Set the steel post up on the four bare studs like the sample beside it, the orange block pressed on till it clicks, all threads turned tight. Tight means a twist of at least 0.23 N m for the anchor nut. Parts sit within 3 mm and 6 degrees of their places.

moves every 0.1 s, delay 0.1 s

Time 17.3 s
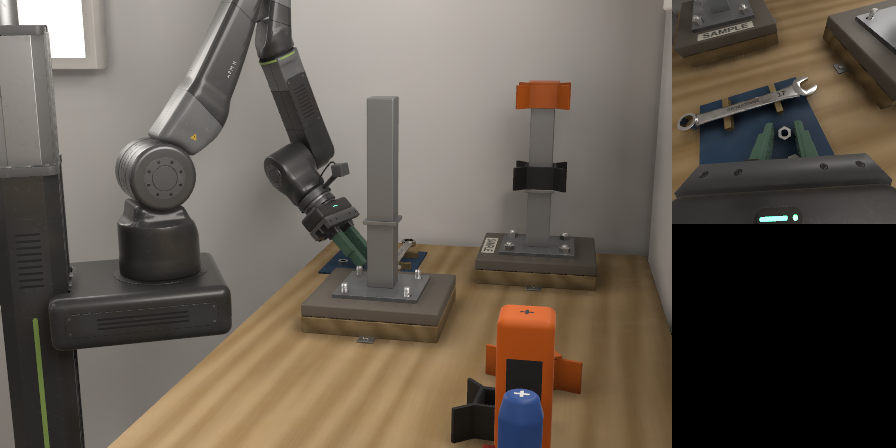C513 R511604632562570465450500413028e468469653

hold
hold
R500497500
R500491499
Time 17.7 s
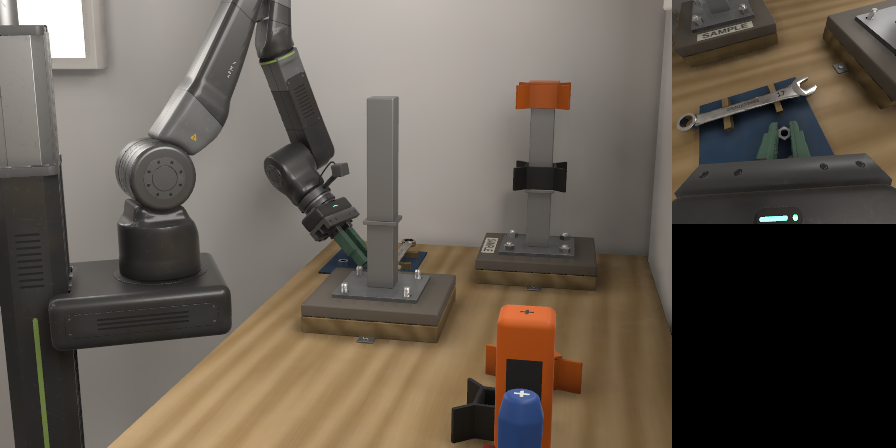C513 R511604632562570465450500413016e467469652

R501483495500502499500
R503477488500506499500
R506474479500511500500
R510474469500515500500
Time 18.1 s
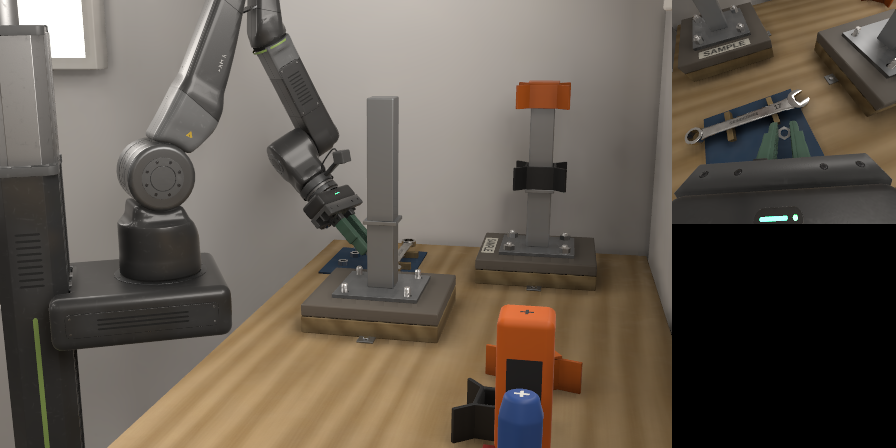C513 R513595627559570459443500418016e458462642

R512477463500516500500
R511481462500517500500
R510485464500517500500
R511487465500517500500
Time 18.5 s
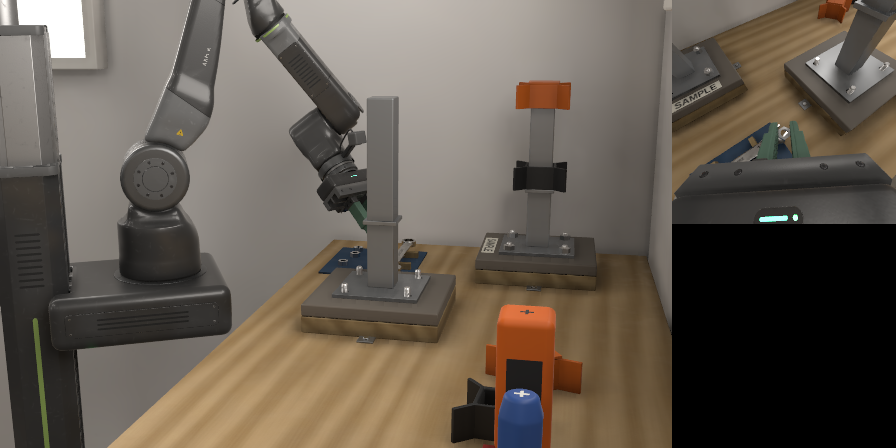C513 R518587611547570446424500435016e454459632

R511489464499517500500
R511490463499517500500
R511492461500517500500
R512495459500517499500
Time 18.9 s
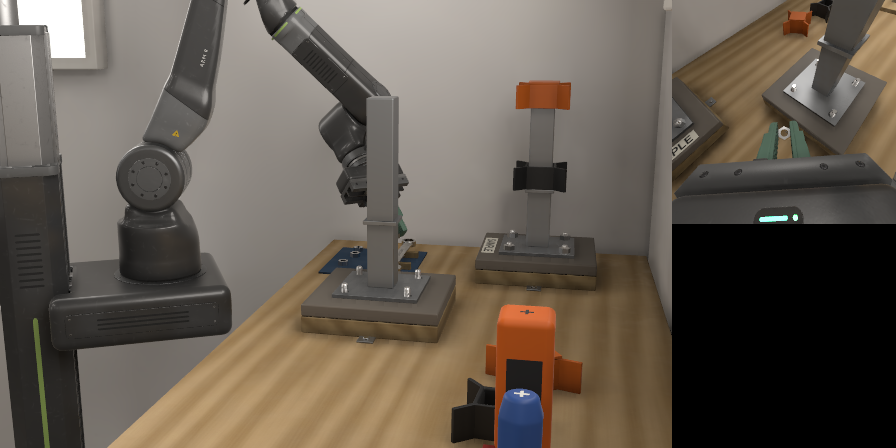C513 R523582594531570436410500457016e457460626

R511500461500515499500
R508505467499511500500
R505506479499507500500
R502503491
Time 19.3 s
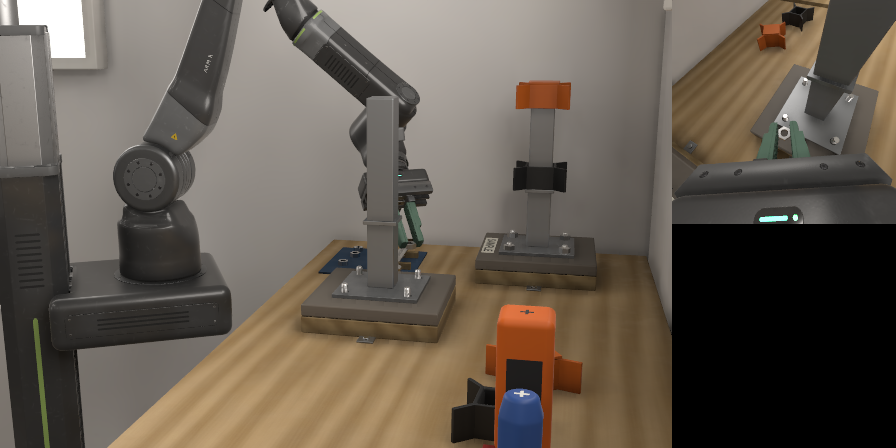C513 R528584580519570431403500474016e465464620

hold
hold
hold
hold
hold
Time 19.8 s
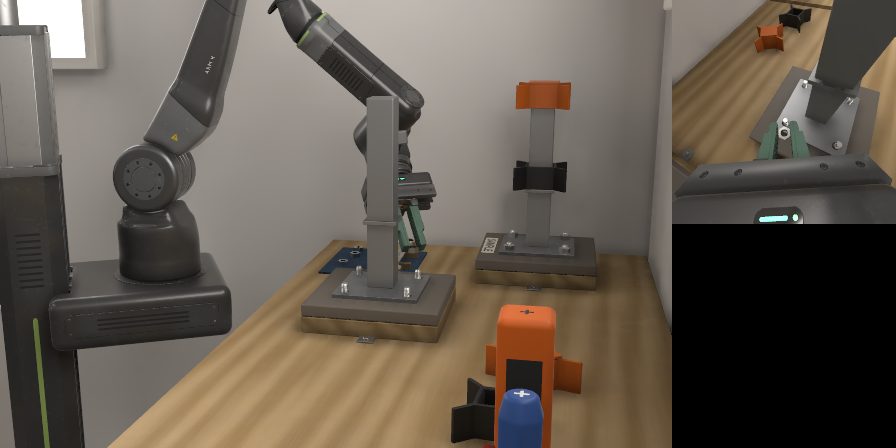C513 R527584580519569431403500474016e465464620

R498500502
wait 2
R499499500
hold
R499499499
R501500489
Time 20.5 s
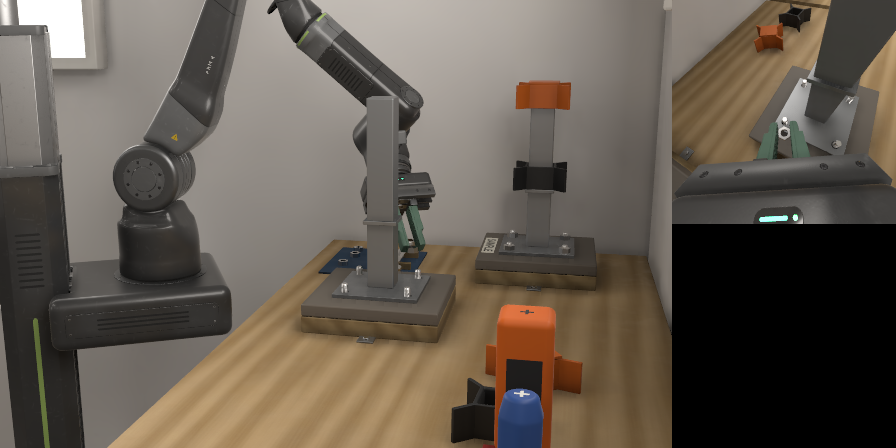C513 R527584580519569431403500474016e465464620

R504503480
R504508481
R502511488
R501510495
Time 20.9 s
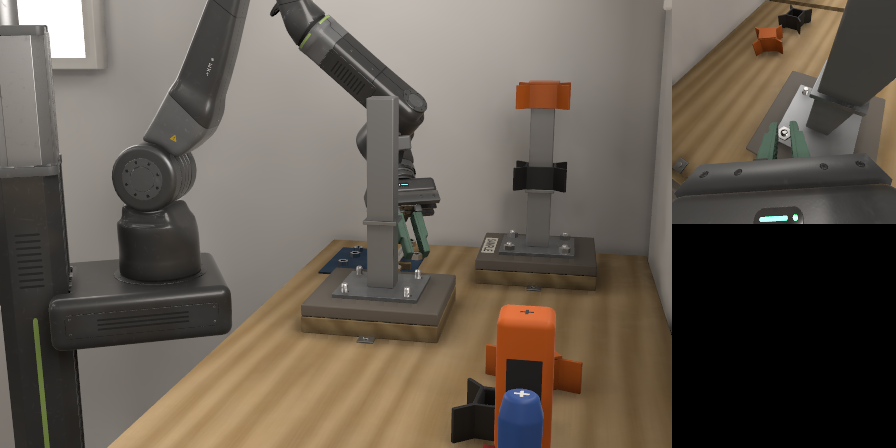C513 R529587573519570431403500474016e468466616

R500509499
R499507501
R499507501
R499504501
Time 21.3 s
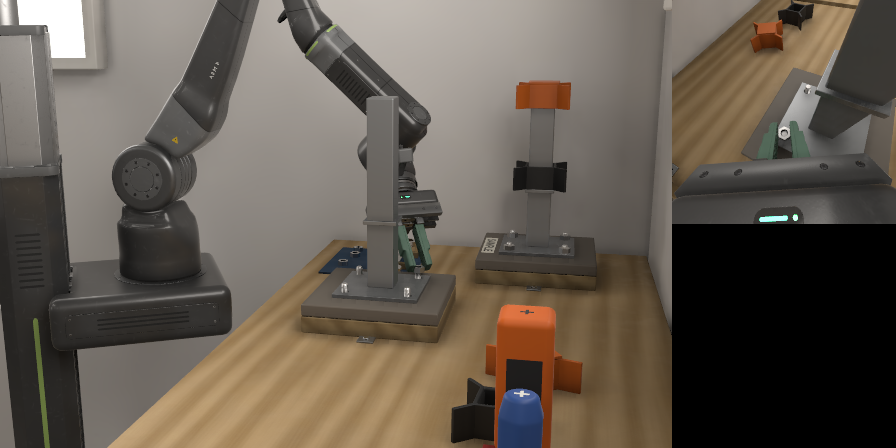C513 R529591572519569431404500474016e472468616

hold
hold
R499502500500500500510
R499502500500500500505
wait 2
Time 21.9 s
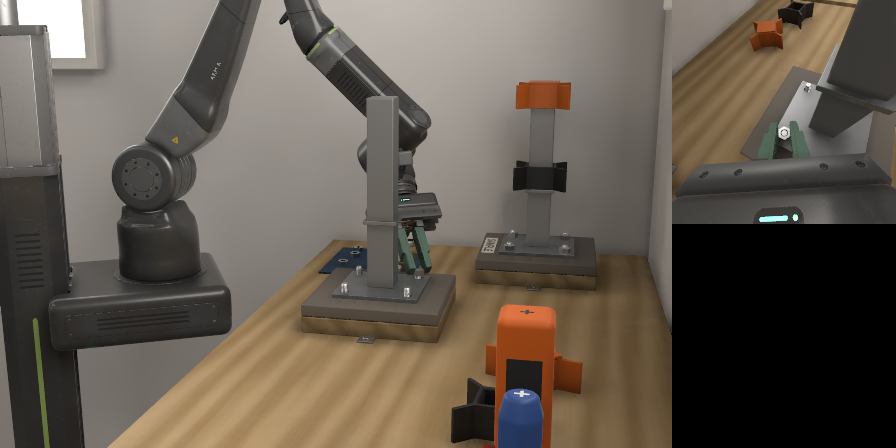C513 R529592572519569431403500474026e472468615

hold
hold
hold
hold
R500499501
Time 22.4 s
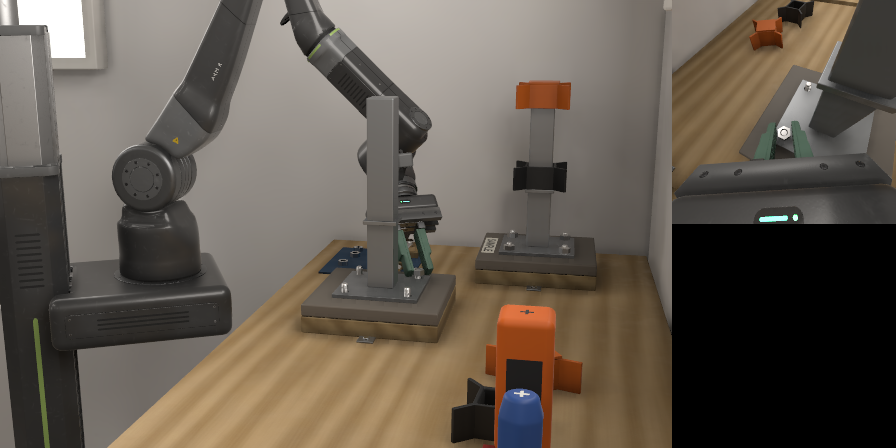C513 R529592572519569431403500474021e472468615

R502500501
R501501507
R497501517
R494501518
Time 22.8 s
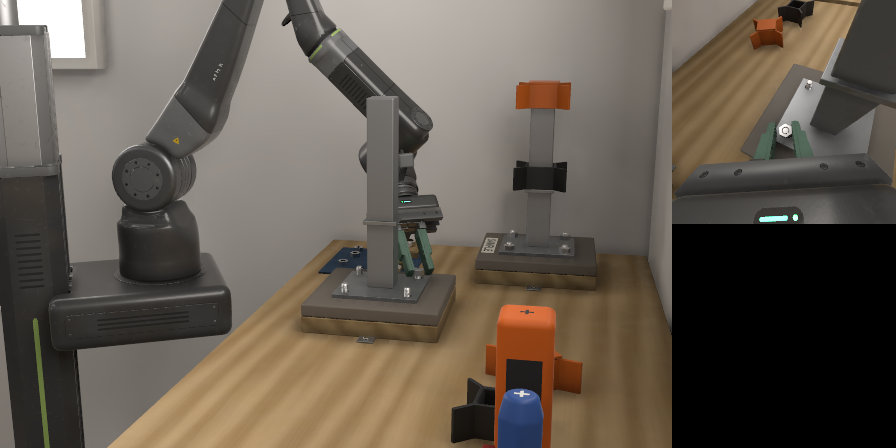C513 R529593575518569430403500474021e473469617

R493500510
R496500490
R504499468
R508499466
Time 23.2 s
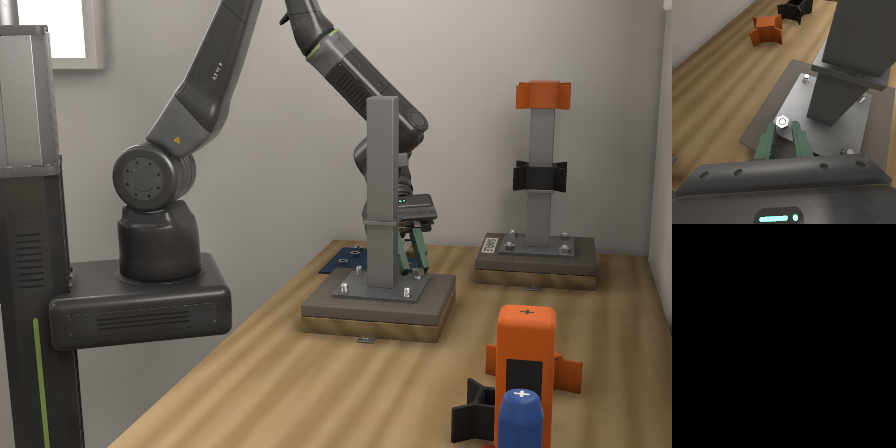C513 R529593570519570431404500473021e473468615

R508500482
R502500508
R494499532500500500500
R490499535
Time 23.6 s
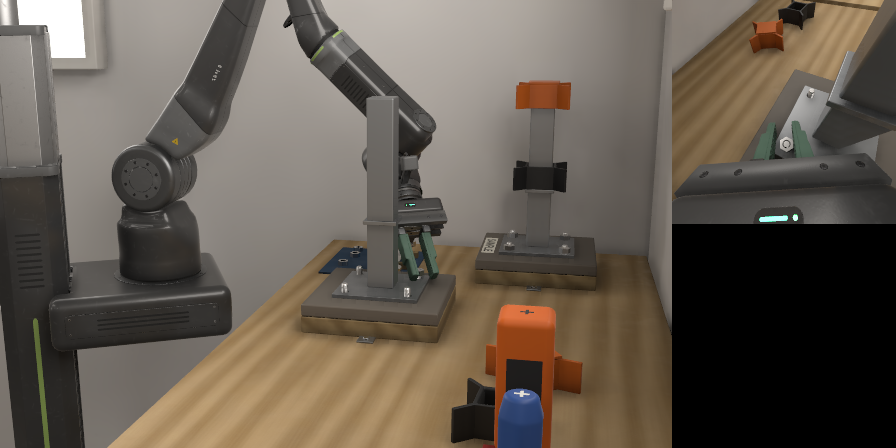C513 R529593572519570431403500474022e473469615

R490499520
R495500493
R504500469
R509500466
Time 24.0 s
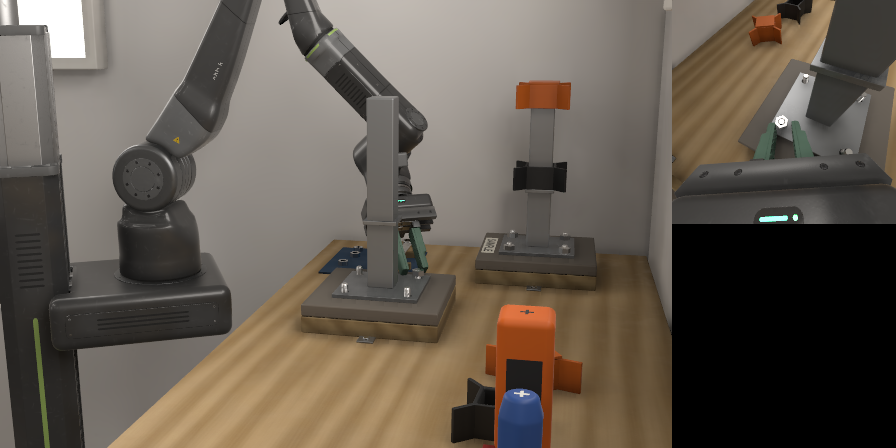C513 R529592572519570431404500473021e472468615

R508500481
R502499507
R494499532
R489499535
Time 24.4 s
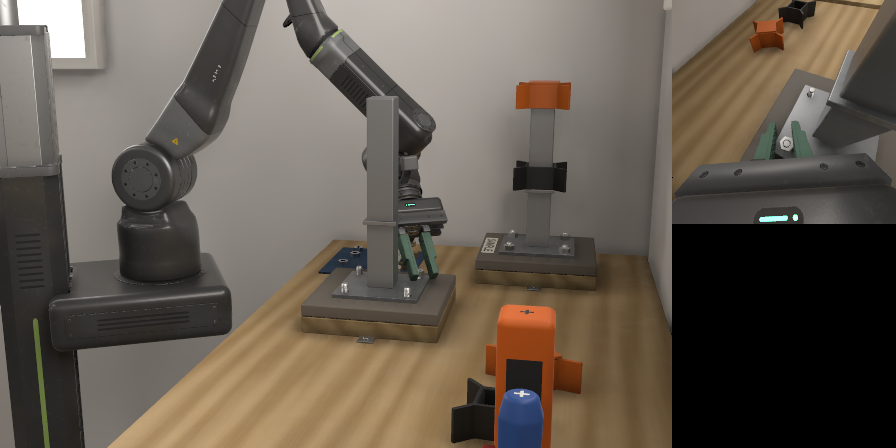C513 R529593572518570431403500474021e473469615

R491499520
R496499492
R504499468
R509500466
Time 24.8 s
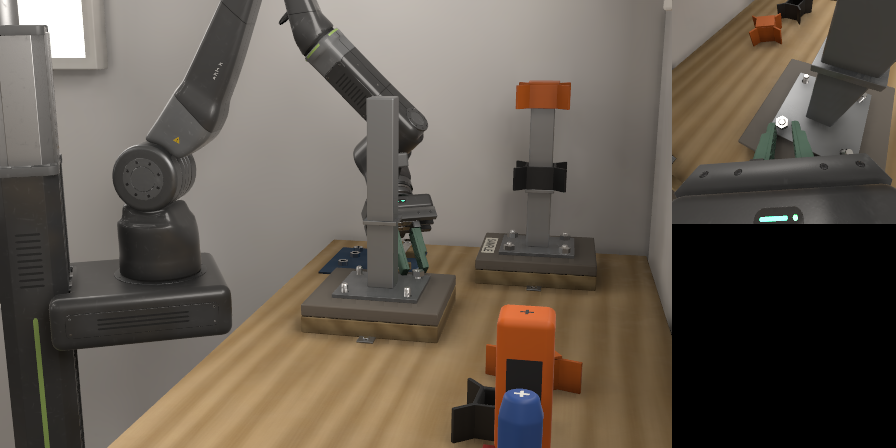C513 R529592572519570431404500473021e472468615

R508501481
R503499507
R494499533
R489499535
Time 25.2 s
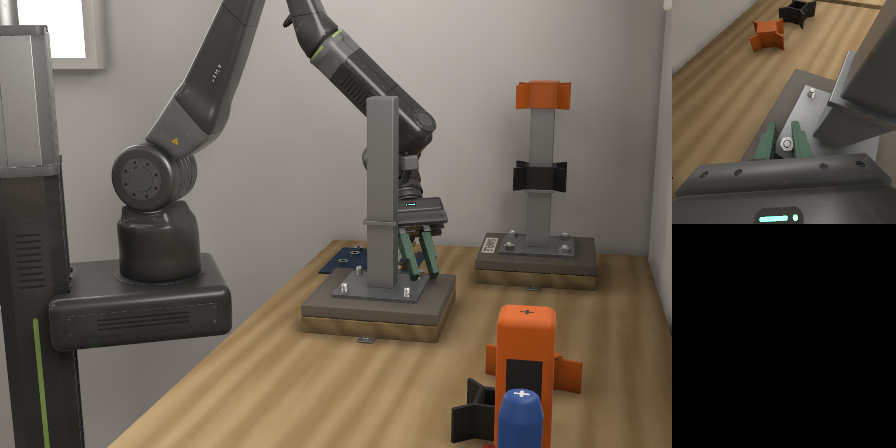C513 R529593575519570431403500474021e473469615

R491499520
R495500492
R504500468
R509499466
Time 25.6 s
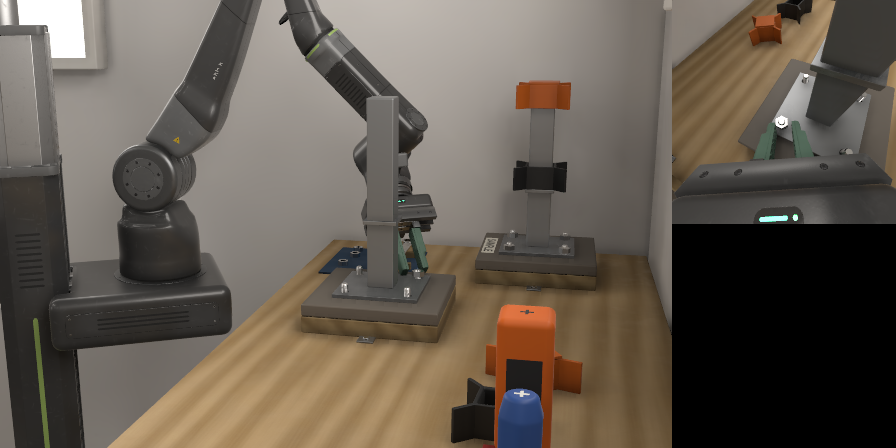C513 R529592572519570431404500473021e472468615

R508501481
R503499508
R495499533
R489499535
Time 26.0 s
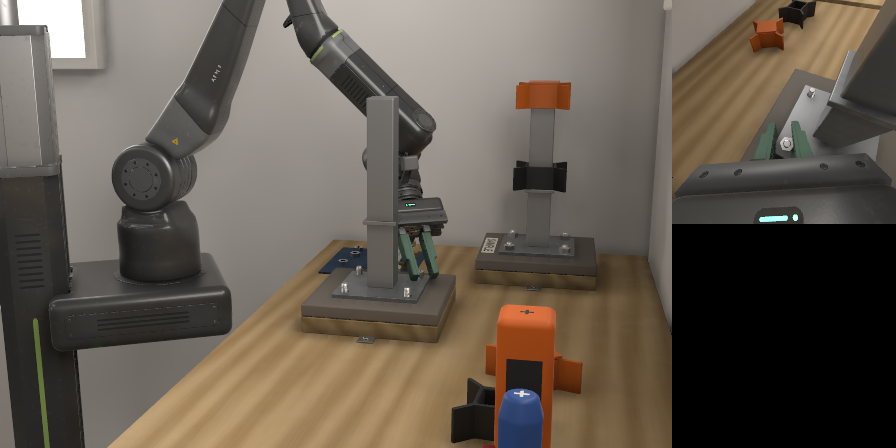C513 R529593572518570431403500474022e473469615

R491499520
R495499492
R504499468
R509500466
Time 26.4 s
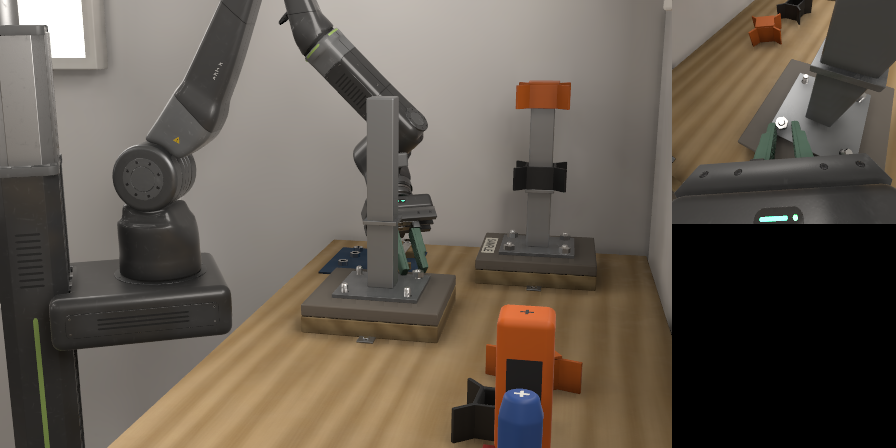C513 R529592572519570431404500474021e472468615

R508501482
R503499509
R495499533
R489499534
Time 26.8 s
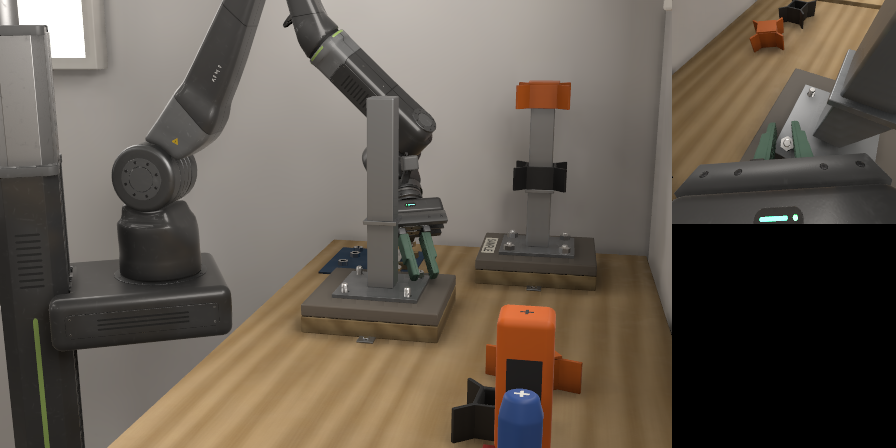C513 R529593572518570431403500474022e473469615

R491499520
R492500504
hold
hold
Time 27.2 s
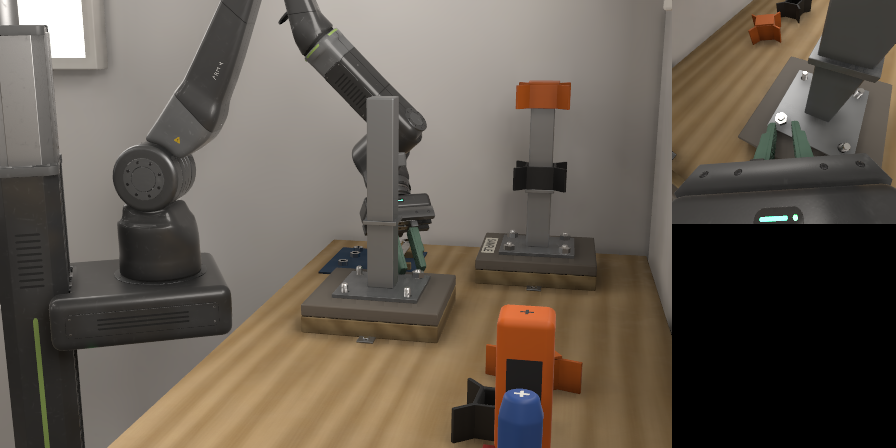C513 R526593577519570431403500474021e472468618

hold
R504499484
R508499470
R509499477
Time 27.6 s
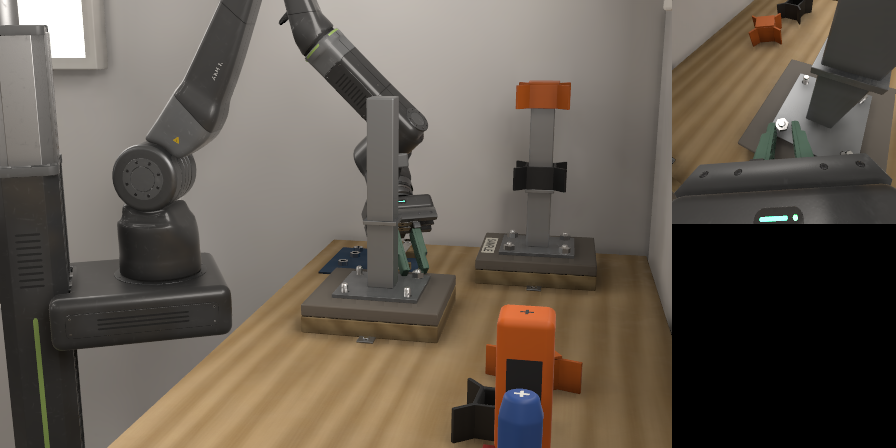C513 R529593571519570431404500474021e472468615

R507500495
R500499517
R493499530
R491499525
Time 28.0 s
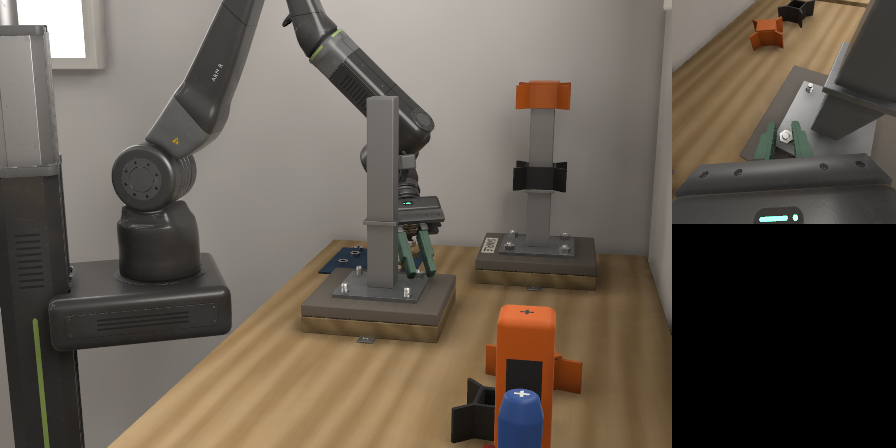C513 R529593575519570431403500474021e473469617

R492499507
R498500484
R505500471
R508500479
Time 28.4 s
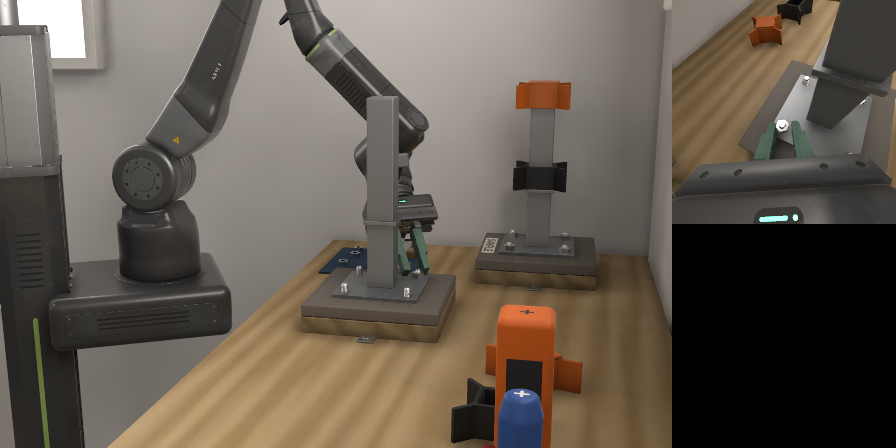C513 R529593571519570431404500474021e472468615

R507500496
R500499517
R494499530
R492499525
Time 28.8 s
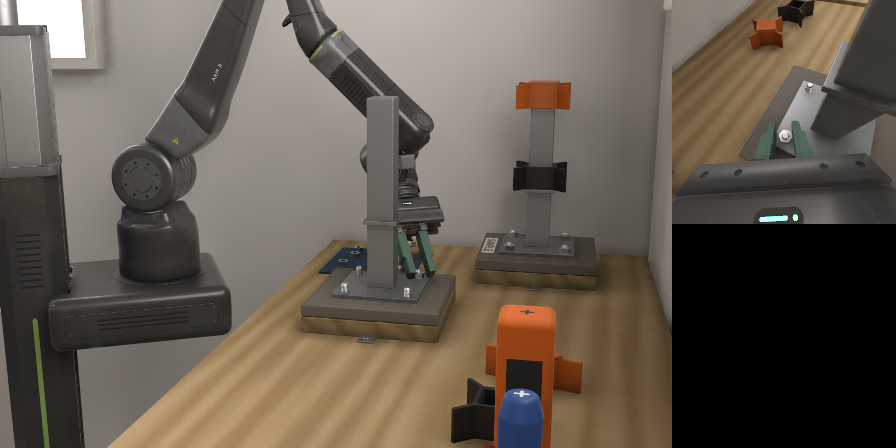C513 R529593575518570431403500474021e473469617

R493499507
R498500484
R505499472
R508499479
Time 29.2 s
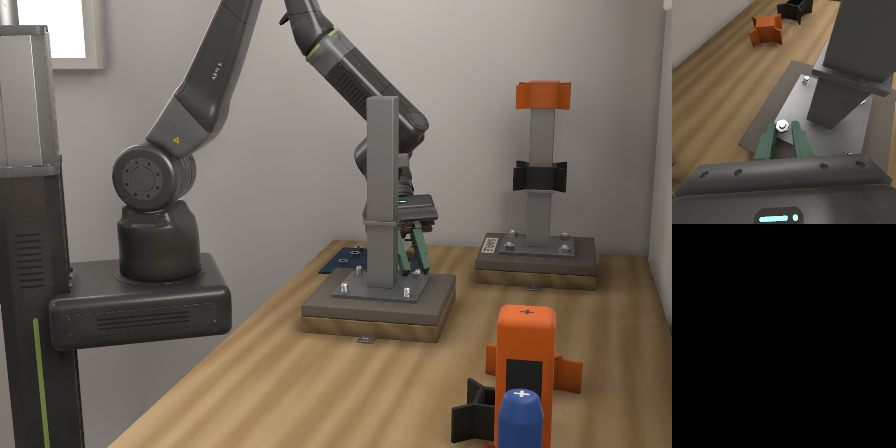C513 R529593571519570431404500474021e472468615

R507500496
R500499517
R493499530
R492500525
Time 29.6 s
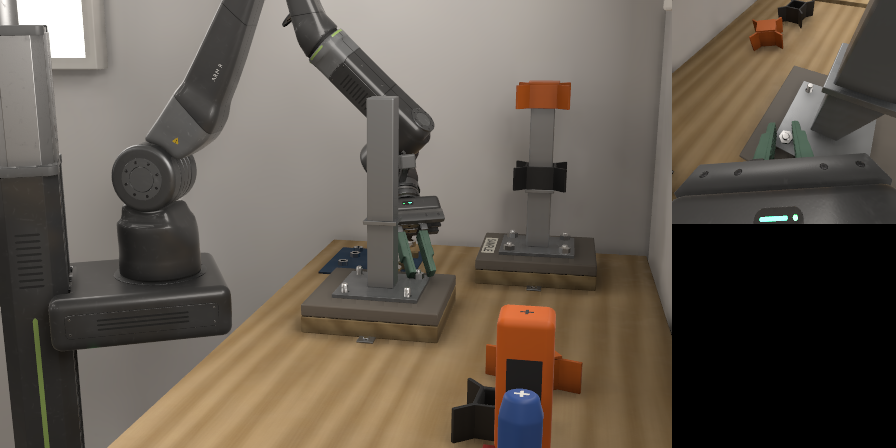C513 R529593575518569430403500474021e473469617

R493500507
R497499484
R504499472
R506500478
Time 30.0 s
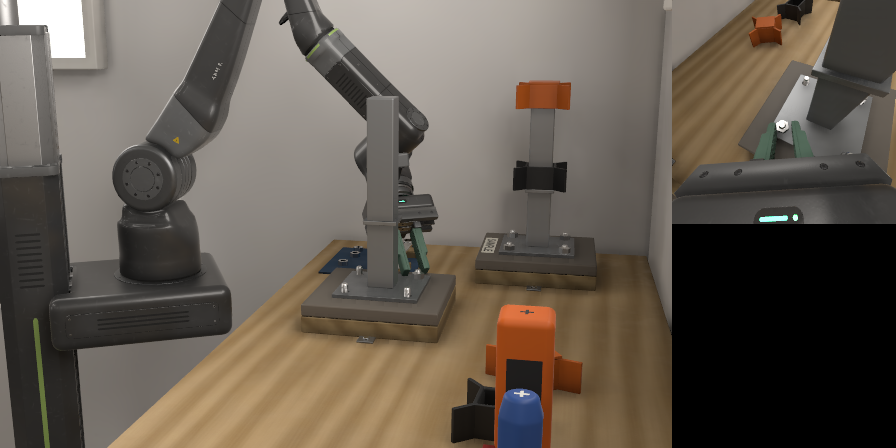C513 R529592571519570431404500474021e472468615

R504500493
R500500506
R497500511
R497500509
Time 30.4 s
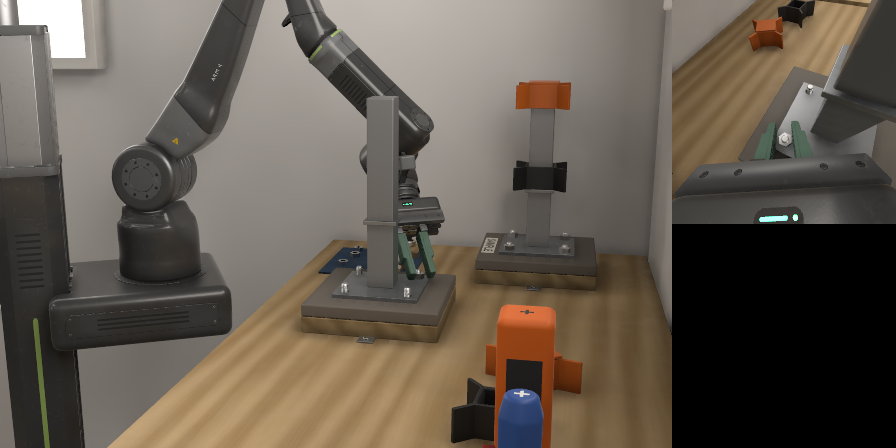C513 R529593571519570431403500474021e473469615

hold
hold
hold
R499500500500500500479
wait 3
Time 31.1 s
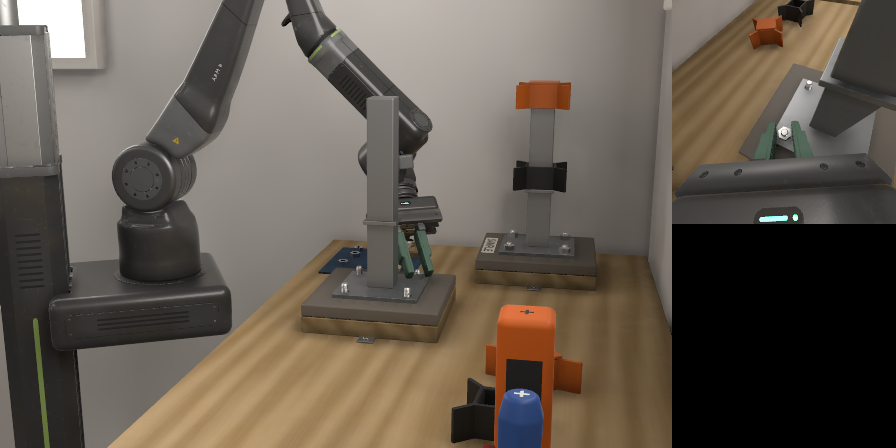C513 R529593572519570431404500474021e473469615

hold
hold
R499500500500504500500
R499500500500510500500
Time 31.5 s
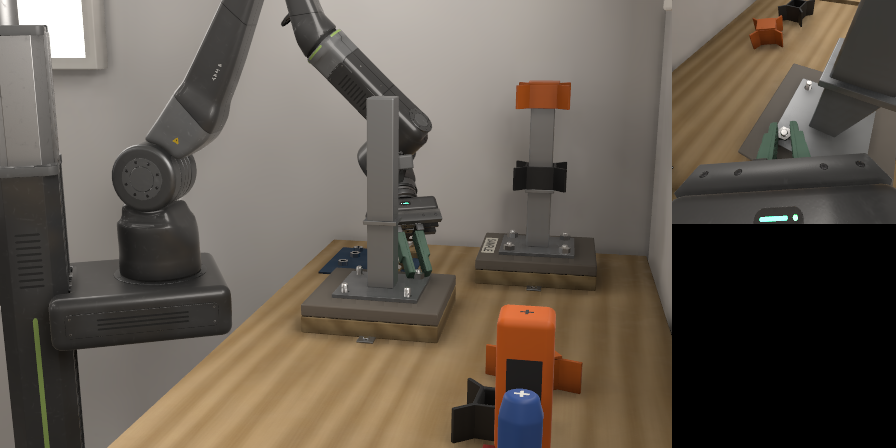C513 R529593572518570430403500475016e473469615

R499500500500514500500
R499500500500516500500
R499500500500517500500
R499500500500517500500
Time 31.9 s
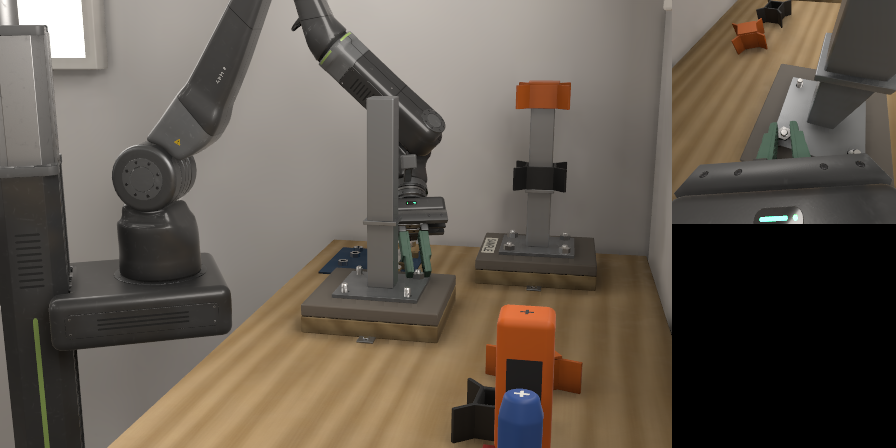C513 R529593572503570428400500496016e477471615

R499500501500514500500
hold
hold
R500500501500503499513
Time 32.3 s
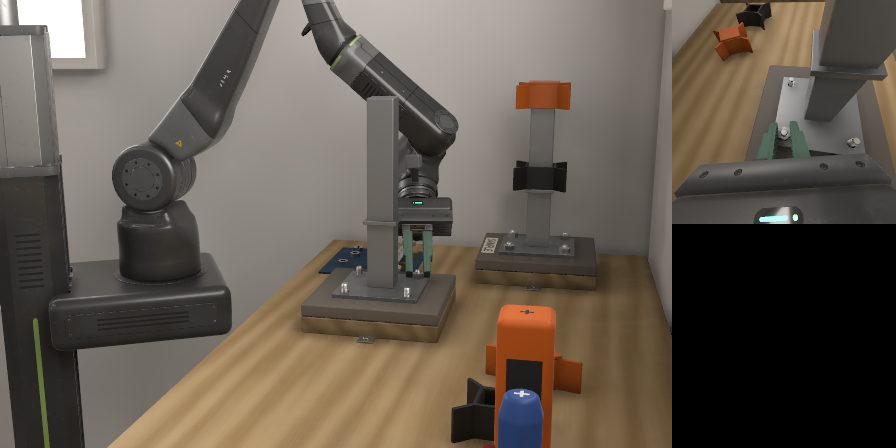C513 R528593572495569428400500506016e479473615

hold
hold
hold
hold
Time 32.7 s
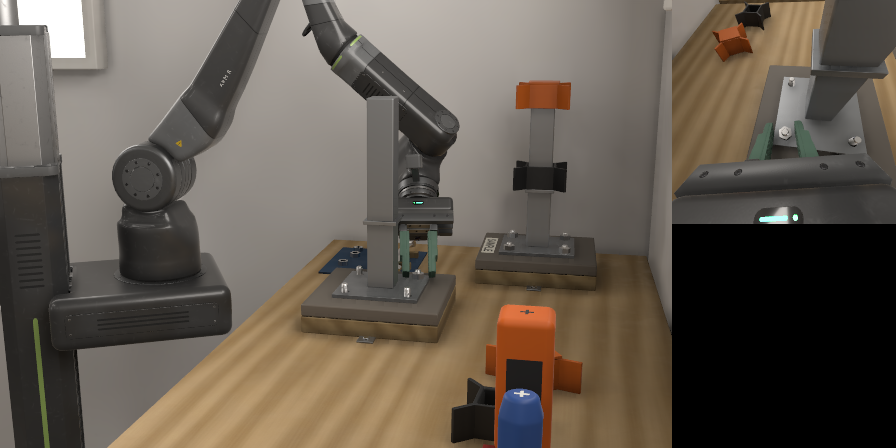C513 R529593572494569428400500508029e480473615

hold
R499499500
R499493502
R499486506500499500500
R495482518500495500500
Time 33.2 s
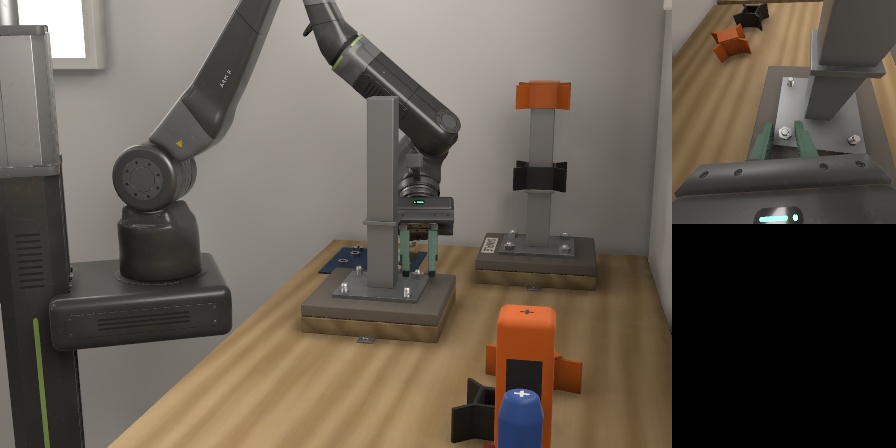C513 R529590573494570428400500508029e478472616

R490483529500491500500
R484486538500487500500
R481491542500484500500
R480494542500483500500
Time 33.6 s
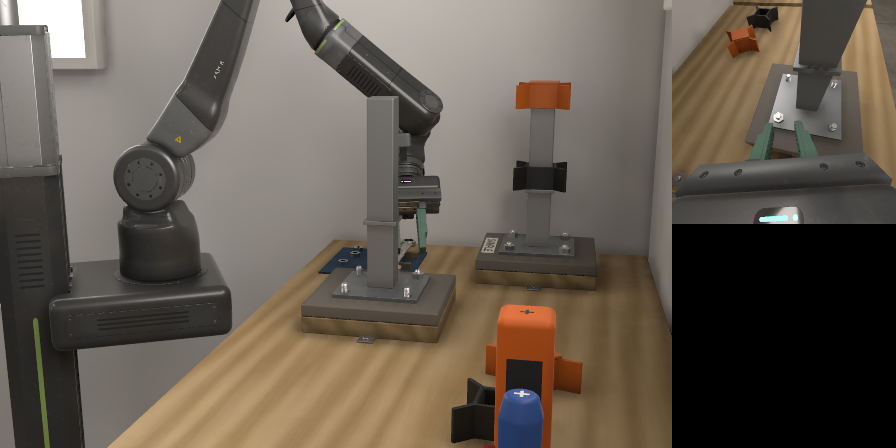C513 R524585586505570428400500492029e467465624

R480497540500483500500
R480499538500483500500
R480501537501482500500
R480503537501482500500
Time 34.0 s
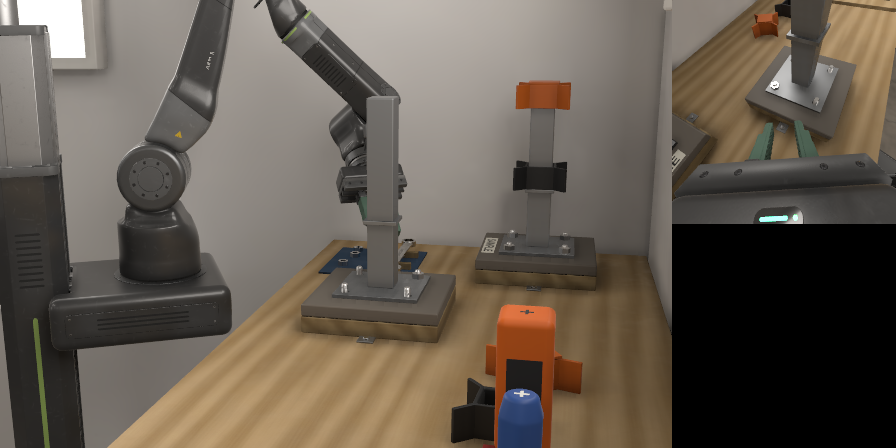C513 R515584603524569432406500466029e456460631

R480504537500483500500
R481505539500483500500
R480507540500482500500
R478511541501483500500
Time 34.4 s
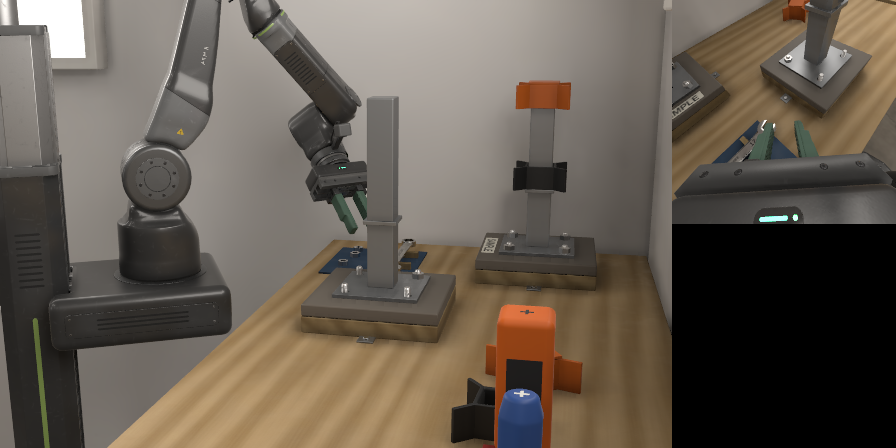C513 R507586620542569441418500442029e449458638

R478516539501484501500
R484520530500487501500
R492521518500491500500
R497514508
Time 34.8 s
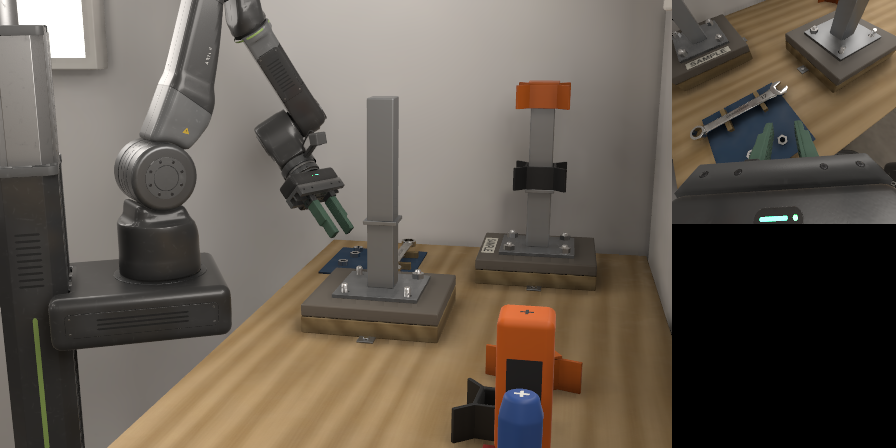C513 R499593635553569452433500426029e452461649

R499505502
hold
hold
hold
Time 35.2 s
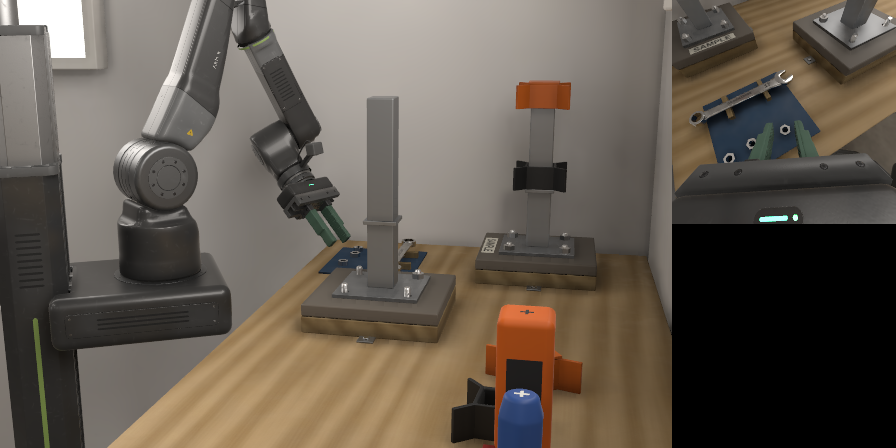C513 R498595636554570453434500425029e454462651

hold
R500500499
hold
R500500499
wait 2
R504510496
R508519492500499500500
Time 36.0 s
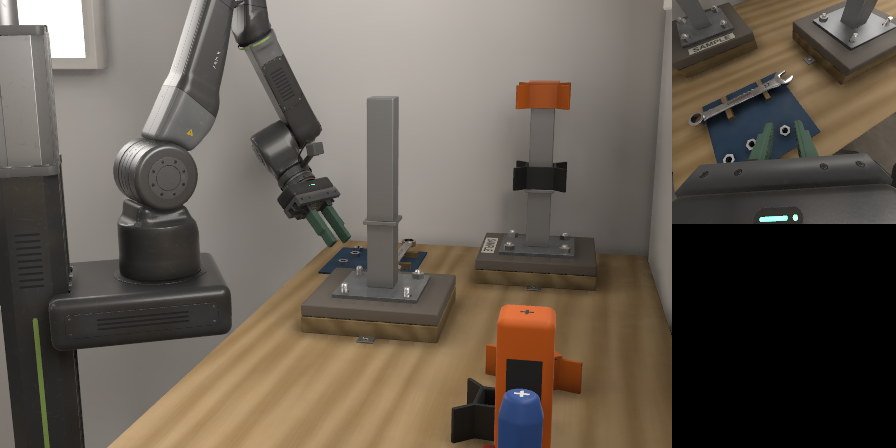C513 R499597635554570453434500425029e456463652

R507521494
R503516497
R500508499
hold
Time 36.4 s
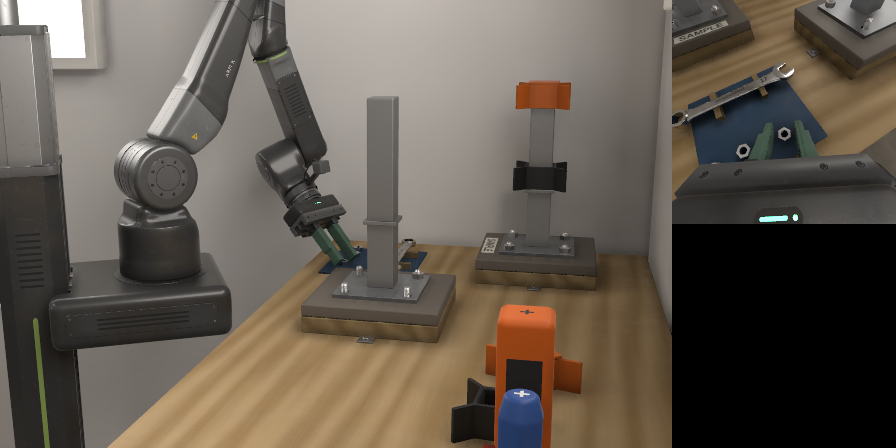C513 R501604634555570453435500424029e465469657

hold
R500500500
R500500500500500500471
hold
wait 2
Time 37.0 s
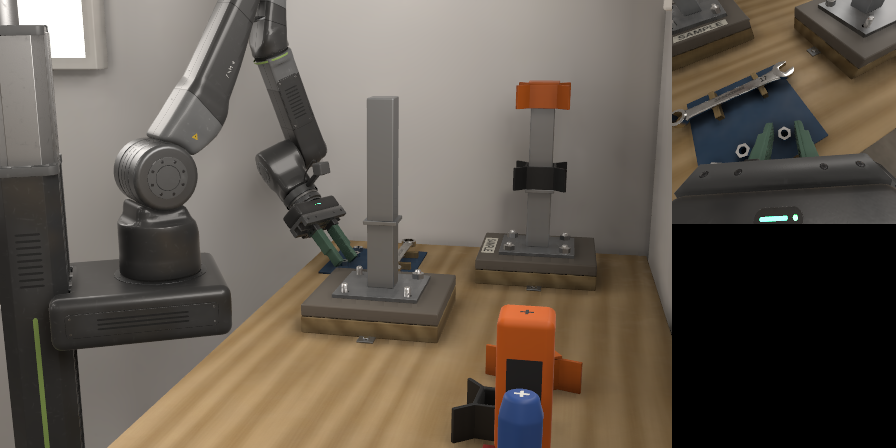C513 R501604634555570453435500424029e465469657

hold
hold
R499498499
R499492499
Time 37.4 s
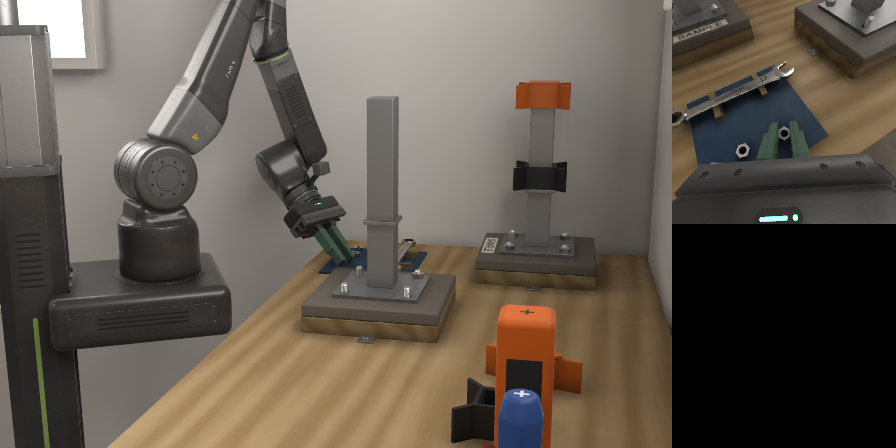C513 R501604634555570453435500424016e465469657

R499485497502499500500
R497478486505496500500
R495475473507494501500
R493477463507493502500
